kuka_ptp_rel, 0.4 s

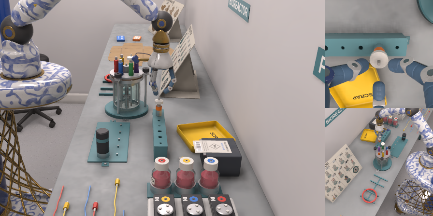R joints 7 42 7 85 -7 54 -65, 590 -23 166, -1 -1 -100, 39 92 -2, 31, tips 0 -23 146, 20 11 146, -21 12 146. Torso joints 578. Base. Camera 702 -1297 668, -7 91 -41, 100 9 3

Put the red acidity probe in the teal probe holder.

PTP_REL {A1 -2.26, A2 -12.43, A3 1.07, A4 9.17, A5 1.19, A6 2.76, A7 4.34}
GRIP(28.3)
SET_thumb({thumb_x 0.0, thumb_y -3.3, thumb_z 2.3})
SET_index({index_x 5.0, index_y 2.5, index_z 2.5})
SET_middle({middle_x -4.6, middle_y 2.2, middle_z 2.4})
